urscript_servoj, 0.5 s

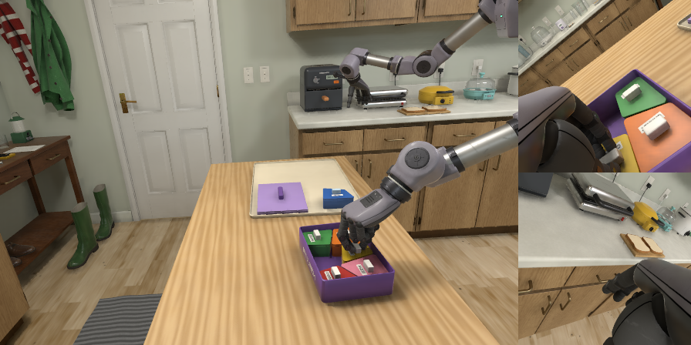R joints 40 16 62 154 104 -87, 585 -422 179, 5 -2 -100, -32 -95 0, 96, tips 15 -12 123, 26 105 124, 5 106 125, -16 106 122, -40 102 103. L joints -26 48 81 12 -25 57, 335 641 56, 6 4 -100, -84 -54 -7, 10, tips 15 -32 124, 21 -57 125, 5 -57 125, -12 -42 56, -28 -40 50. Torso joints 724. Base. Camera 209 1276 475, 46 -81 -36, -88 -47 -6
servoj([0.6933, 0.2751, 1.0889, 2.6907, 1.8223, -1.5183]) # right
rq_move(0) # right
set_thumb([0.015, -0.012, 0.123]) # right
set_index([0.026, 0.105, 0.124]) # right
set_middle([0.005, 0.106, 0.125]) # right
set_ring([-0.016, 0.106, 0.122]) # right
set_little([-0.040, 0.102, 0.103]) # right
servoj([-0.4576, 0.8449, 1.4082, 0.2060, -0.4317, 0.9947]) # left
rq_move(228) # left
set_thumb([0.015, -0.032, 0.124]) # left
set_index([0.021, -0.057, 0.125]) # left
set_middle([0.005, -0.057, 0.125]) # left
set_ring([-0.012, -0.042, 0.056]) # left
set_little([-0.028, -0.040, 0.050]) # left
set_torso([0.724])
set_base([0.000, 0.000, 0.0000])

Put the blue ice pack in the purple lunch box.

servoj([-0.5846, 0.9465, 1.5474, 0.0021, -0.5024, 1.3421]) # left
rq_move(164) # left
set_thumb([0.015, -0.021, 0.124]) # left
set_index([0.023, -0.072, 0.125]) # left
set_middle([0.005, -0.072, 0.125]) # left
set_ring([-0.012, -0.039, 0.062]) # left
set_little([-0.028, -0.039, 0.056]) # left
